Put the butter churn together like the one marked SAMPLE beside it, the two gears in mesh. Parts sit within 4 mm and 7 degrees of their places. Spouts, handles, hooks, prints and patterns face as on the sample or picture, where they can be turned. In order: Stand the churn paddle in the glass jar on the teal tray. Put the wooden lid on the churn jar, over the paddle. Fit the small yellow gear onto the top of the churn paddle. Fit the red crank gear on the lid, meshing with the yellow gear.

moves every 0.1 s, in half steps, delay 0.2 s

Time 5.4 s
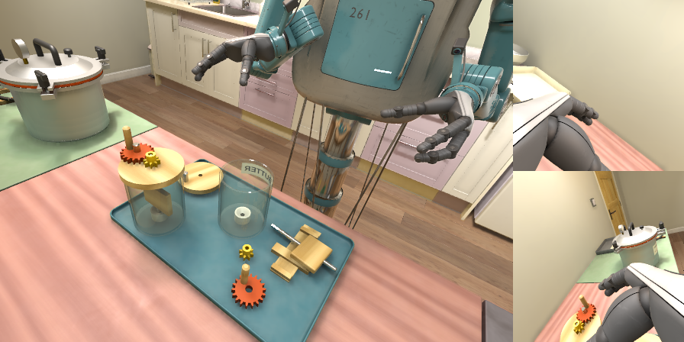C537 R484547390461547421414510549096t515488623i521606624m504606625e506560473 L567548351407534488486496599096t515512623i521394624m504394625e659558426

hold
B500495496
B498482486
B496467473
B495455463
B495450459
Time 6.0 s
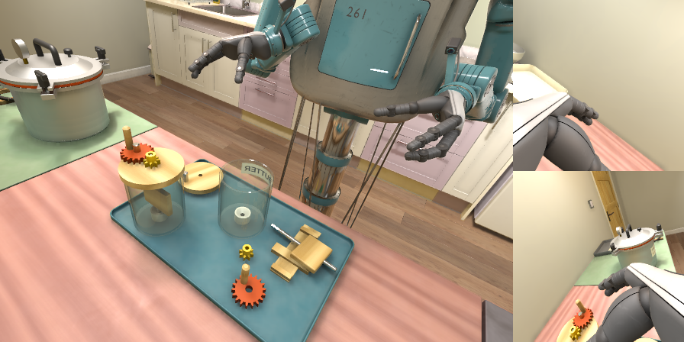C537 R474547400456547424417510554096t515488623i521606624m504606625e501560480 L554548357406533494492495600096t515512623i521394624m504394625e652558427

B495453462
B496464471
B498480483
hold
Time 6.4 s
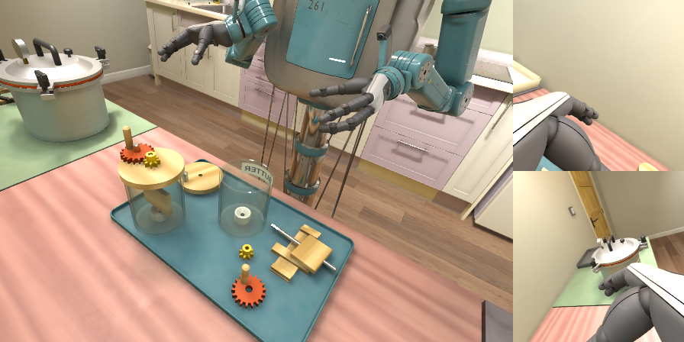C537 R452547422449547428422511562096t515488623i521606624m504606625e487560499 L527548371406534503502496600096t515512623i521394624m504394625e632558430

hold
hold
hold
hold
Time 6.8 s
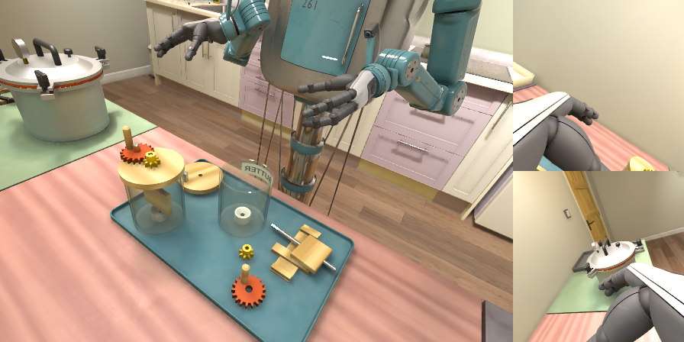C537 R453547422448547429423510563096t515488623i521606624m504606625e487560501 L528548370406534504502496600096t515512623i521394624m504394625e631558430

hold
hold
hold
hold
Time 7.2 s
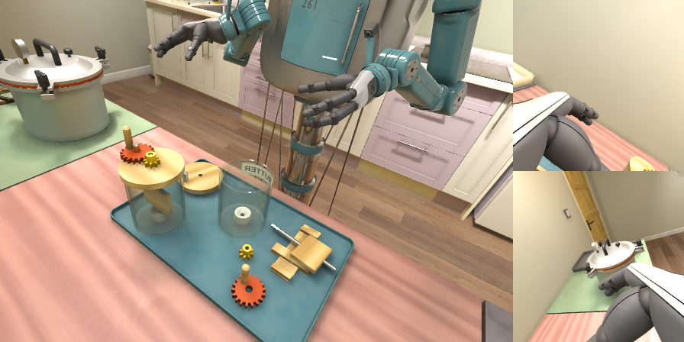C537 R452547422448547429423510563096t515488623i521606624m504606625e487560501 L528548370406534504502496600096t515512623i521394624m504394625e631558430

hold
R500504500e521508501 L500504500e493506511
R502514499e557526501 L500516500e478522527
R502530499e554540501 L500530500e468538540
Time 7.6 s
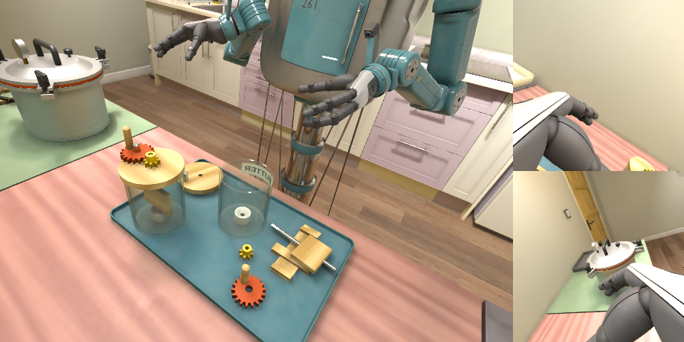C537 R452548422449547429423510563096t515488623i521606624m504606625e488561501 L527549371406534504502496600096t515512623i521394624m504394625e631558431

R500540500e526544500 L500540500e465546540
R498544501e506544501 L500544500e470546536
R498542501e500544500 L500542500e471546531
R500532500e499538498 L502532499e473538527
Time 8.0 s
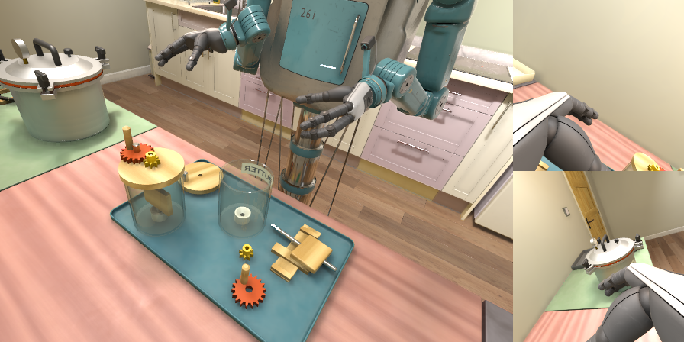C537 R452557422448547429423510563096t515488623i521606624m504606625e495570501 L527558371406534504502496600096t515512623i521394624m504394625e624567438

R500518500e499522498 L500518500e474522523
Le484506515
R500500500
L500500500
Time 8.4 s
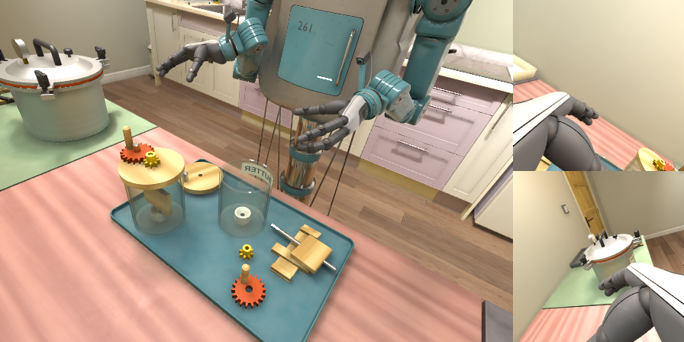C537 R452560422448547429423510563096t515488623i521606624m504606625e495575501 L528561371406534504502496600096t515512623i521394624m504394625e619572443

hold
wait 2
Li499500500m500508500
Li497500500m500530494
Li495500500m501553474
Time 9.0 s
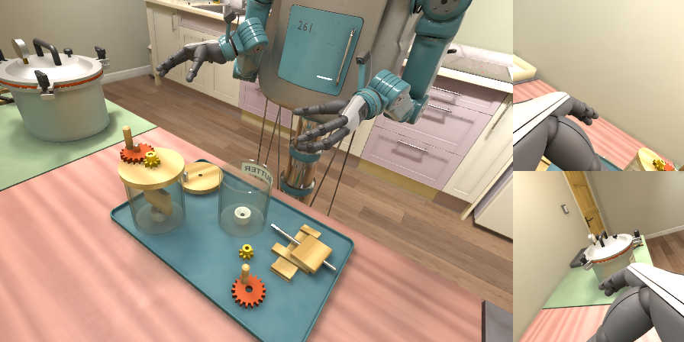C537 R452560422448547429423510563096t515488623i521606624m504606625e495575501 L528561371406534504502496600096t515512623i521394624m504395625e619572443

Li495500500m502551453
Lm502530457
Lm501510475
Lm500501492
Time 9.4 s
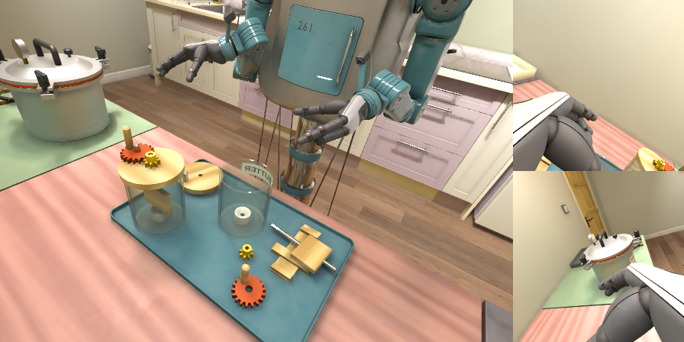C537 R452560422448547429423510563096t515488623i521606624m504606625e495575501 L528561371406534504502496600072t515512623i516395624m506455583e619572443

Lm500500498
Lm500500499
L500502500t500498501i500508502
R501502494506490498500 L499520496499504493500t500493502i500513502e517502476
R503504488512476496500 L498542491498510484500t500488501i500516501e536502446
R501504482519464495500 L498556484497518474500t500488501i500512500e539500424
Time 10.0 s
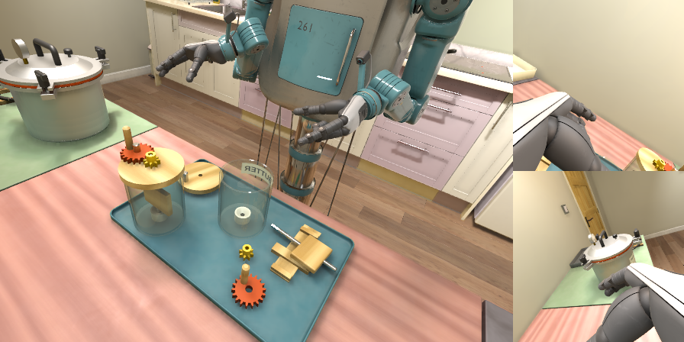C537 R452560422451549428421510561096t515488623i521606624m504606625e495575501 L527562370407535505503496600066t515510624i515402625m506456574e621572441

R501504479526454495500 L498562481496522465500t500490500i500510500e530498415
R500504480529448495500 L496562482493524462500i500512500e520496416
R498504478529448498500 L495560484490526462500t500496498i500511500e513494419
R498504478530448502500 L495554484490526462500t500492499i500511500
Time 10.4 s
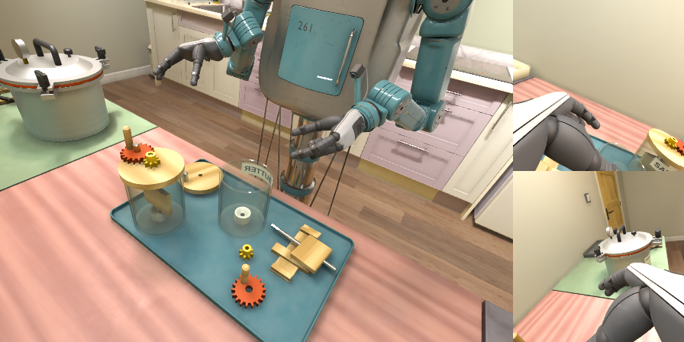C537 R454562418475563426407505535096t515488623i521606624m504606625e485572504 L527575367418555516517497599044t515496625i515418626m506456574e627572425

R502502480529446505500 L496552485489524463500t500489500i500512500
R502502483531446507500e431468509 L496552488487524464500t500488500i500512500
R502502483529446508500e430464504 L496552488484526464500t500489500i500506500
R501504482527448512500e434462503 L496552488483526465500t500490500i500505500
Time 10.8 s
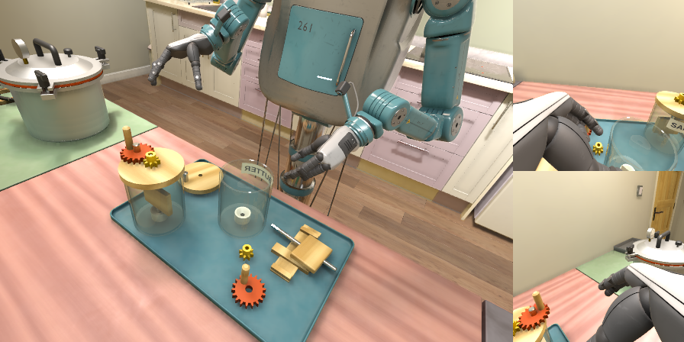C537 R455563414497576435400499503096t515488623i521606624m504606625e471567505 L527586365437574523532498595029t515488624i515430626m506456574e627570411

R502504480524448514500 L494552489483526465500t500490500
R505504481522446518500 L494556489481524466500t500489500
R506504482522446521500 L494560489480524468500t500492498i501510497m500500499
R506504482520448522500 L494568489477524470500t500499500i500500499m501500500
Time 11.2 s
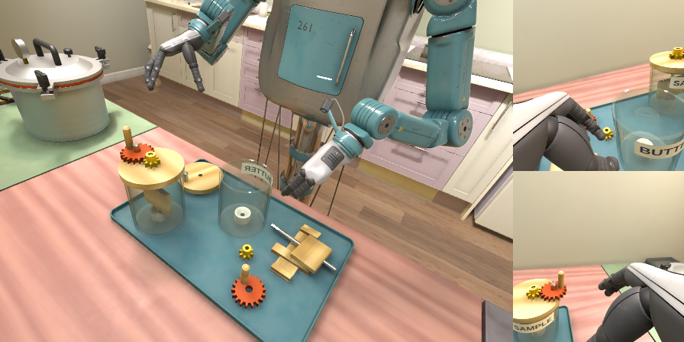C537 R456564410512589455409492460096t515488623i521606624m504606625e459559505 L527600362465591521550499586012t515474625i515437626m506456574e623568401

R505504481517448522500 L494572489478524472500t500499500i500501500m500500501
R505504481514448525500 L497566492484516480500t501490498i501507498m500500498
R506504482511446527500 L498554497491508489500t502479493i503518493m500500497
R508504484509446528500 L498532501t500501500i500497500m499500500
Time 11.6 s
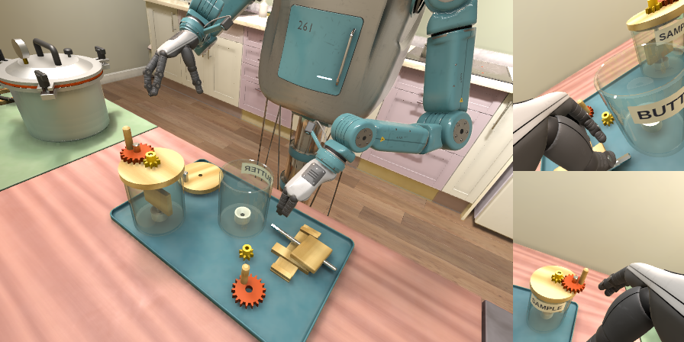C537 R457565408511595470429486431096t515488623i521606624m504606625e451552504 L527613360486598512562499578007t515471624i516440625m506456574e618568397

R508506484505448529500 Li498489503m500500502
R508506481502448529500 Lt499509503
R510508480499448528500
R510508480497448528500
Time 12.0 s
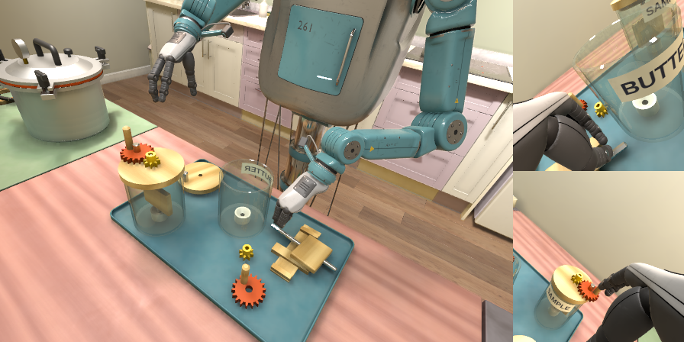C537 R458566404500598478464480409096t515488623i521606624m504606625e446546504 L527618360488599510564500577004t516467623i516440624m506456574e617568398

R509508483495450527500
R508508484494460522500
R505506486494472515500
R504504492496486508500
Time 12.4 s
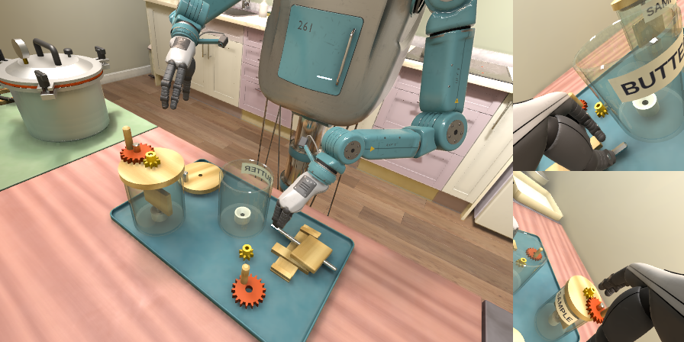C537 R459568400488596474507474404096t515488623i521606624m504606625e443542504 L527618360488599510564500577008t515470624i515438625m506456574e617568398

hold
hold
hold
Rt500499500i500501500
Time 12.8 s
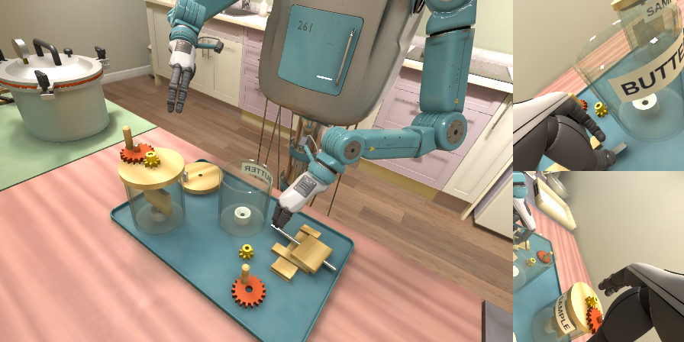C537 R460568398486595471513473405096t515488623i521606624m504606625e442542504 L527618360488599510564500577008t515470624i515438625m506456574e617568398

Rt500494498i500507497m500504498
Rt500486493i500516491m500512493
Rt500481488i500520487m500518488
Rt502482486i500518487m500519486
Rt502488490i500512489
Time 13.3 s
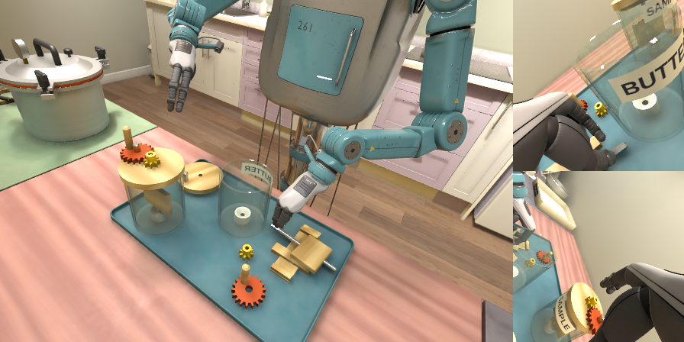C537 R460568398486595471513473405096t515475617i521619618m504617619e442542504 L527618360488599510564500577008t515470624i515438625m506456574e617568398

Rt500494494i500506493m500507494
Rt497498498
Rt499500499
L500506497
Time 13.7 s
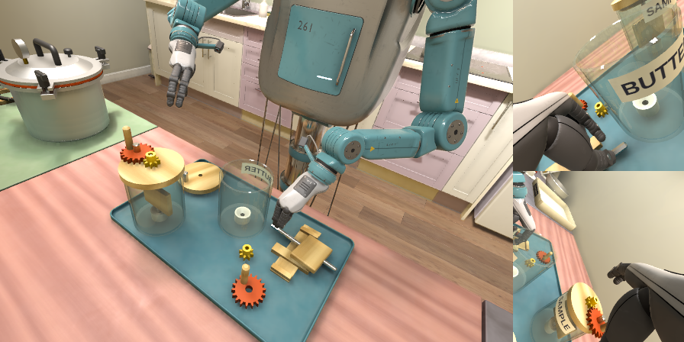C537 R460568398486595471513473405096t515464607i521630607m504630608e442542504 L527618360488599510564500577008t515470624i515438625m506456574e617568398

L502520499
L502530499
L502530499
L500524500498500501500
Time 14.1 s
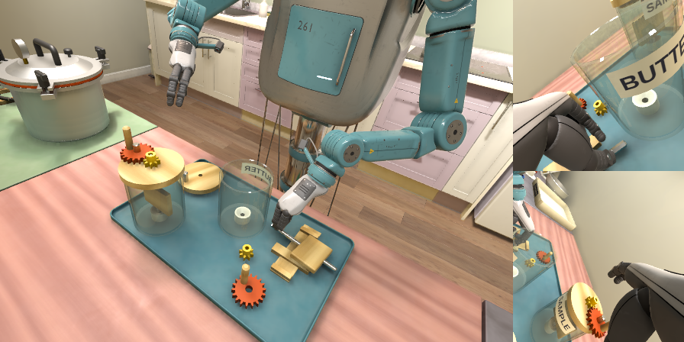C537 R460568398486595471513473405096t516464606i521630607m504630608e442542504 L527622359488599510564499577008t515470624i515438625m506456574e617569399

L500520500
L500514500
hold
hold
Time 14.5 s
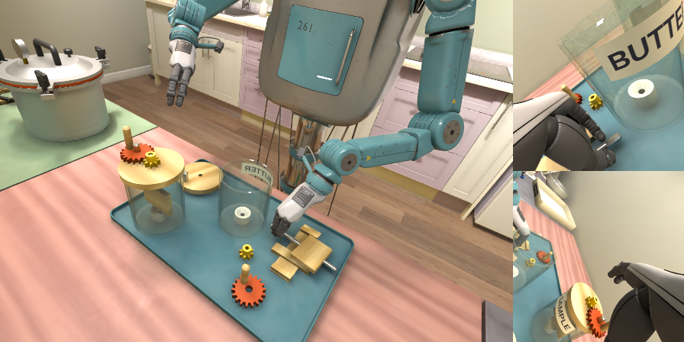C537 R460568398486595471513473405096t516464606i521630607m504630608e442542504 L527626359488599510564500577008t515470624i515438625m506456574e616569400

L500500500
hold
Lt500497500i500501500
Lt500494500i500504500
hold
Lt500495500i501504500
Lt500495500i501504500
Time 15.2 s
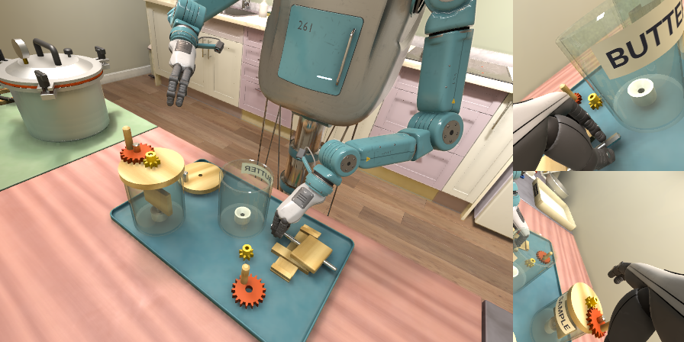C537 R460568398486595471513473405096t516464606i521630607m504630608e442542504 L527626359488599510564500577001t515465625i516441625m506456574e616569400

Lt500499500i500501500
Lt500495498i500504498m500500498
Lt501493497i501507497m500500497
L500498500i501506498m500500497
L502488499t500493498i501507498m500500497
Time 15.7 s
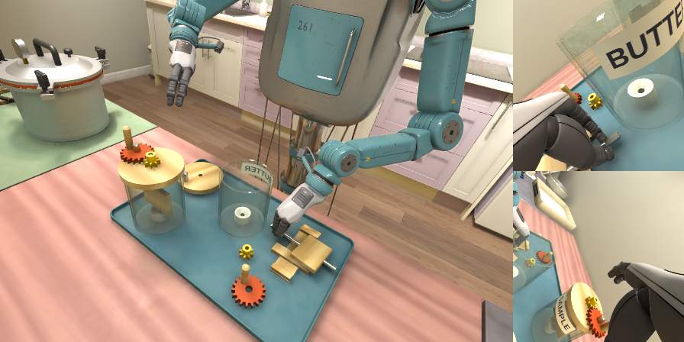C537 R460568398486595471513473405096t516464606i521630607m504630608e442542504 L527626359488599510564500577000t515463624i516442625m506456573e616569400

L503472498m500500497
L506454495m500500497
L509438493t501492498m500500497
L517426486
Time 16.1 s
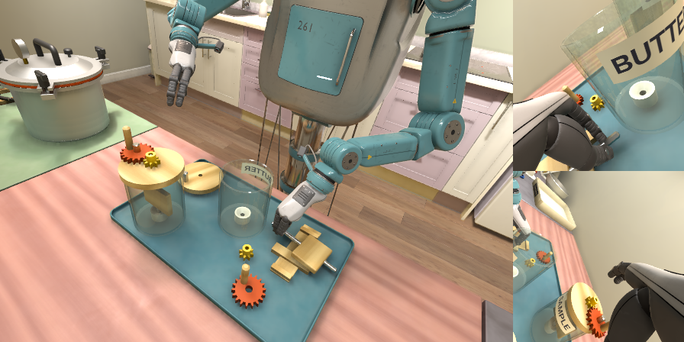C537 R460568398486595471513473405096t516464606i521630607m504630608e442542504 L528622359488599510564500577000t515464624i516443625m507456570e618569399

L522422480m500500497e526478465
L530422474
L537428469m500500497
L544434463
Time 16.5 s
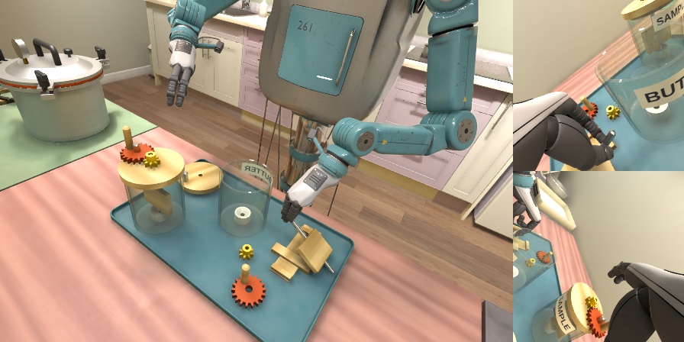C537 R460568398487595471513473405096t516464606i521630607m504630608e442542504 L532605355488599510564500577000t515463624i516443625m507456566e623565393

L549440459
L546446461
L537452469
L524460479
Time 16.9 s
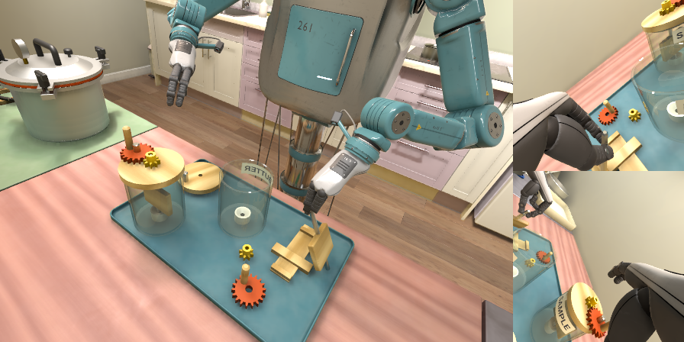C537 R460568398486595471513473405096t516464606i521630607m504630608e442542504 L541593348488599510564501577000t515463624i516443625m507456564e631558386

L513466487
L506480495
hold
L500500500
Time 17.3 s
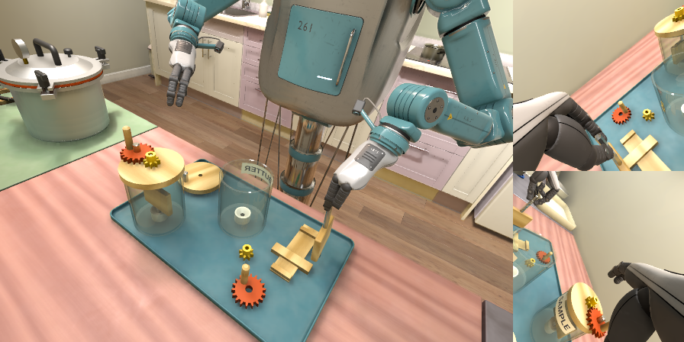C537 R460568398486595471513473405096t516464606i521630607m504630608e442542504 L545585344488599510564500577000t515463624i516443625m507456564e634554383

hold
hold
L498474501500510500500t501491497i501508497
L497448502500518500500t501489497i502510497m500499499
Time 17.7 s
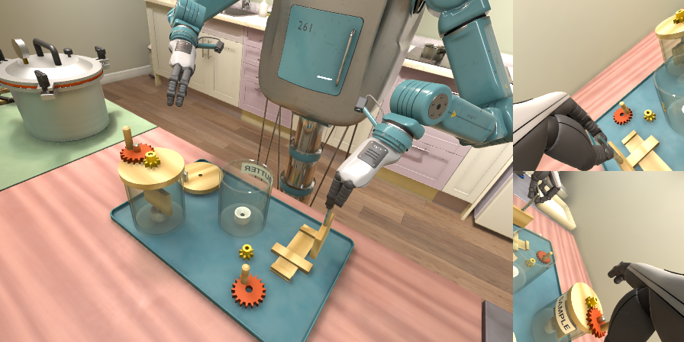C537 R460568398486595471513473405096t516464606i521630607m504630608e442542504 L545585344488599510564500577000t515463624i516443625m507456564e633554383

L490428503500530500500
L482422509500542500500
L471422515500550500500t501489496i501511496m500500499
L462430520500554500500
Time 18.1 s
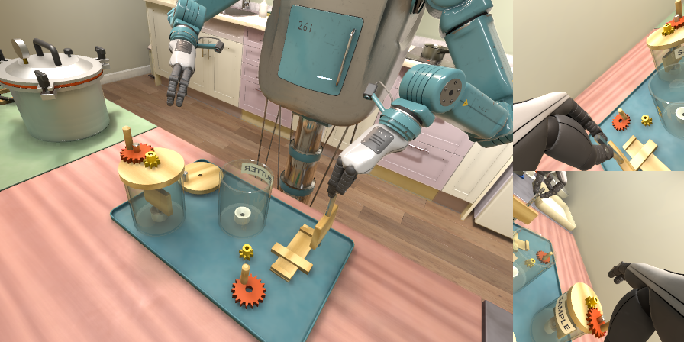C537 R460568398486595471513473405096t516464606i521630607m504630608e442542504 L544574345490599511575500566000t515462625i516442625m507455563e632548376

L454440523502558499500
L451448525500558500500
L448454528500558500500
L445460530500558500500
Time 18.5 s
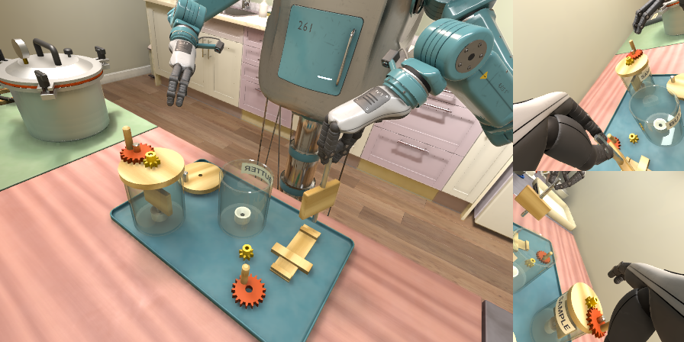C537 R460568398486595471513473405096t516464606i521630607m504630608e442542504 L535559350496599514597500526000t515463624i516443625m507455563e622543367

L443464532500558500500
L442466533500558500500
L440466534498558501500
L439466535498558501500
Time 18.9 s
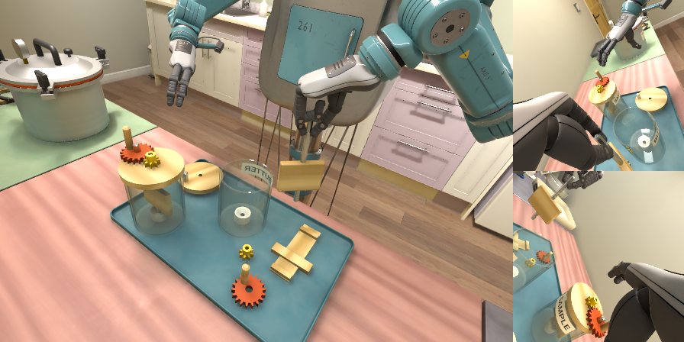C537 R460568398486595471513473405096t516464606i521630607m504630608e442542504 L523551356502599515599500484000t515463624i516443625m507455563e605538361

L436468538498556501500
L431474539500552500500
L439488535500542500500
L451504528498532501500
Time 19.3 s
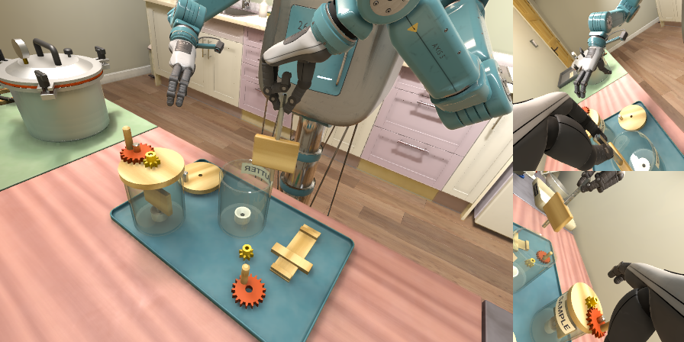C537 R460568398486595471513473405096t516464606i521630607m504630608e442542504 L510545364508599512584500446000t515463624i516443625m507455563e585531360

L471520518498522501500
L486528508498516501500
L494522502500508500500
hold
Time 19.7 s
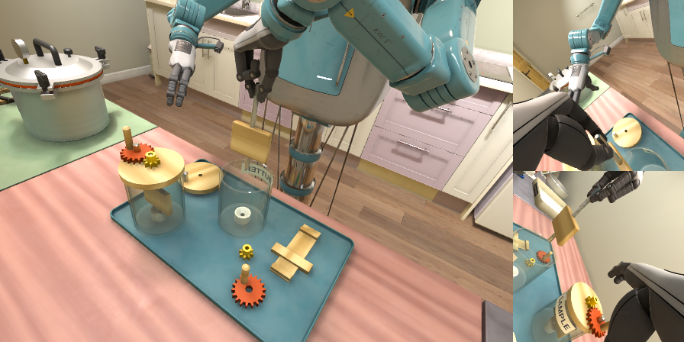C537 R460568398486595471513473405096t516464606i521630607m504630608e442542504 L503547368509599510573500432000t515463624i516443625m507455563e575529363

hold
hold
L503512498503500498500
L503526495508498497500
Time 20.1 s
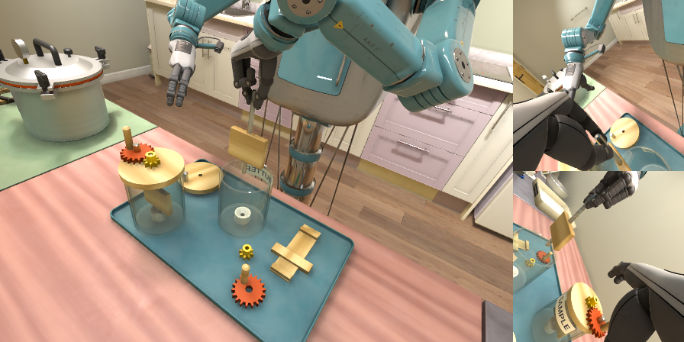C537 R460568398486595471513473405096t516464606i521630607m504630608e442542504 L503549368510599510572500430000t515463624i516443625m507455563e575529363

L502544496512498493500
L499556498517498492500e498508504
L499566498512498493500e502510503
L500570497
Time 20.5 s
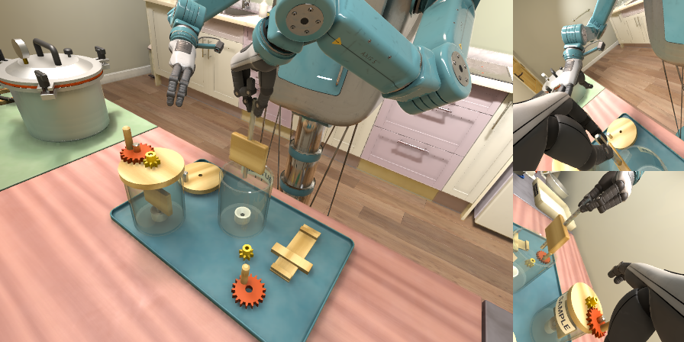C537 R460568398486595471513473405096t516464606i521630607m504630608e442542504 L503556368513598517573502431000t515463624i516443625m507455563e575531364

L500572500
L498568501
L500560500
L500548500
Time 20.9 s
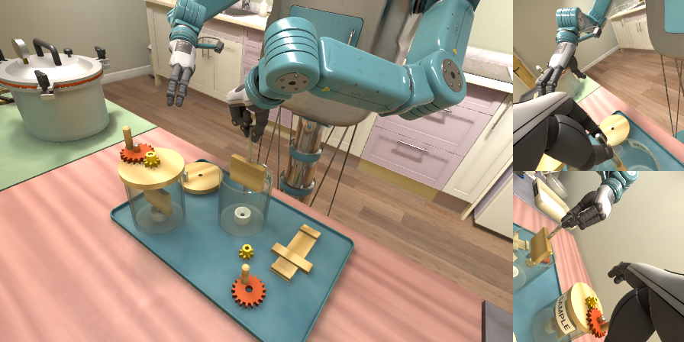C537 R460568398486595471513473405096t516464606i521630607m504630608e442542504 L503572368515597521573503432000t515463624i516443625m507455563e575536366

L500536500
L500526500
L500514500
hold
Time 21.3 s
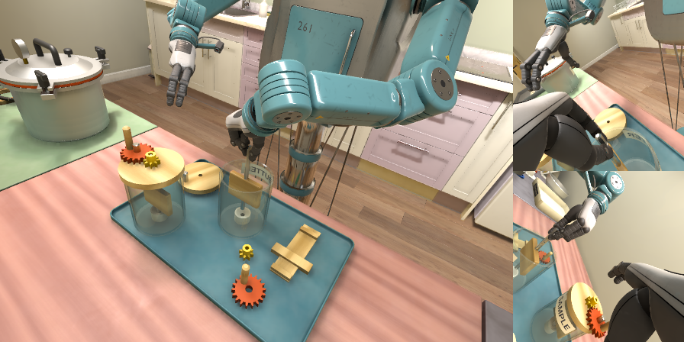C537 R460568398486595471513473405096t516464606i521630607m504630608e442542504 L503581368515597520573503432000t515463624i516443625m507455563e575539368

hold
hold
L501506502
L502512503
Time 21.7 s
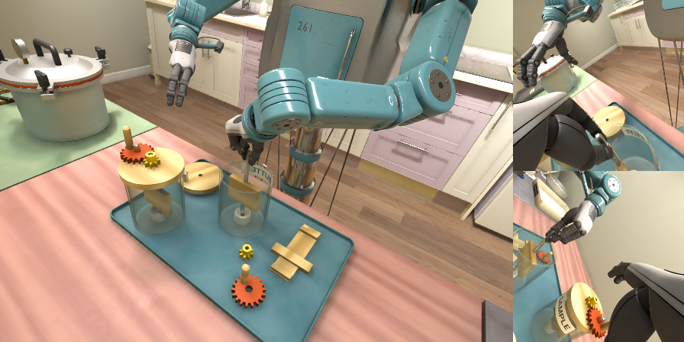C537 R460568398486595471513473405096t516464606i521630607m504630608e442542504 L503581368515597520573503432000t515463624i516443625m507455563e575539368

L501516502
L499518498
L499518498
L499518498
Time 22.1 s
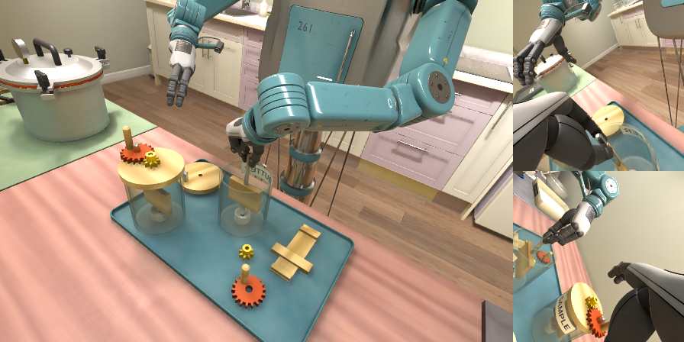C537 R460568398486595471513473405096t516464606i521630607m504630608e442542504 L503585368515597520573503432000t515463624i516443625m507455563e575540369

L499518498
L500516500
hold
hold
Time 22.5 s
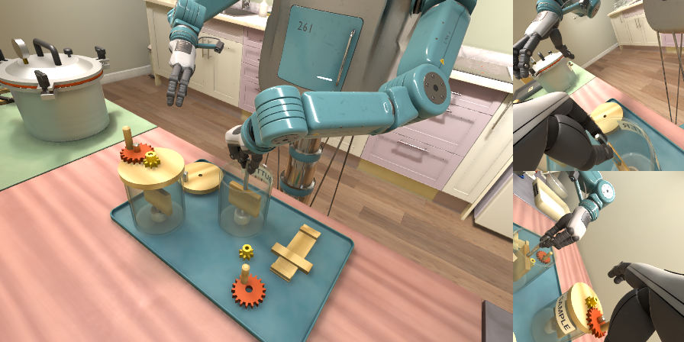C537 R460568398486595471513473405096t516464606i521630607m504630608e442542504 L503588368515597520573503432000t515463624i516443625m507455563e574541370

hold
R505522503503484500500t500501501i500499501m500499500 Lt501495498i501505498
R509542505505470503500t500504503i500497502m500498501 Lt500499500i500501500
R511556507508456507500t500501501i500499501m500499501 Lt500501500i500499500
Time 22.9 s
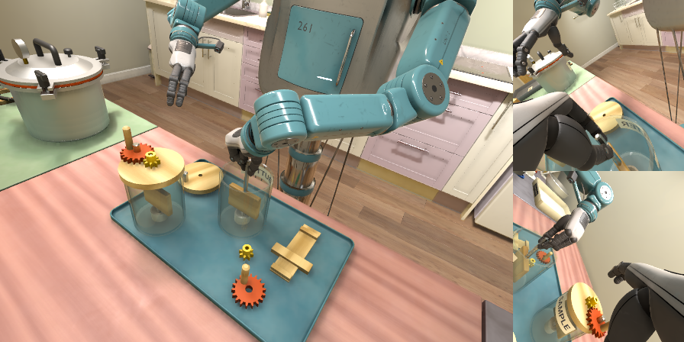C537 R461570399488595471517474405096t516464607i521630607m504630608e442542504 L503589368515597520573503432000t515463624i516443625m507455563e574541370

R513560507506444508500 Lt500501500i500498500
R513558507506440508500 Lt500502500i500498500
R512554509506438511500 L500496500t500503500i499497500
R513550507504438512500 L502476499500498503500t500503500i499497500
